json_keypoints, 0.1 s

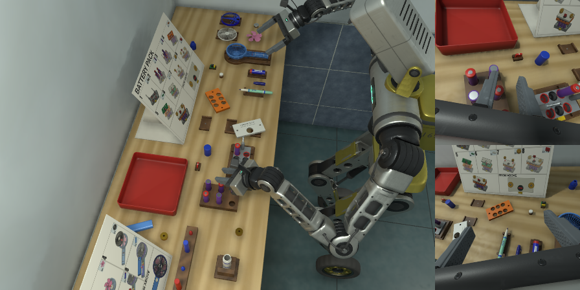R 458 -300 231, 76 30 -57, 37 -93 0, 110. L 533 227 111, 72 -32 -62, -40 -92 0, 30. Base. Camera 428 860 1224, 10 -55 -83, -99 -17 -1
{"right": {"points": [367.0, -336.0, 299.5, 434.2, -239.2, 230.7, 482.8, -359.8, 231.3]}, "left": {"points": [446.7, 264.4, 185.1, 522.9, 203.6, 110.7, 543.0, 249.4, 110.8]}, "base": [0.0, 0.0, 0.000]}

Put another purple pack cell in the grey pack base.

{"right": {"points": [367.0, -336.1, 299.3, 434.2, -239.3, 230.4, 482.7, -359.9, 231.0]}, "left": {"points": [446.5, 268.5, 172.6, 526.2, 212.1, 98.4, 543.6, 259.0, 98.4]}, "base": [-0.1, 0.0, 0.000]}
